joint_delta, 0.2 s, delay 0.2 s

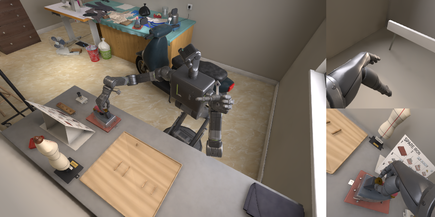R joints 54 53 -22 97 56 -88 13, 549 -380 174, 1 -3 -100, 99 10 1, 10, tips 17 29 124, 15 64 126, 6 44 70, -10 42 62, -21 40 56. L joints 70 31 0 131 -3 -64 91, 412 309 663, 84 -32 44, 0 -81 -59, 96, tips 15 12 123, 21 -106 124, 4 -106 125, -13 -107 122, -28 -104 102. Torso joints 246. Base. Camera 871 462 1088, -51 -44 -74, -67 74 3

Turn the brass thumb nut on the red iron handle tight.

R500500500501500499501505t491498500i509502500m500500500r500500499l500500500 B500500500
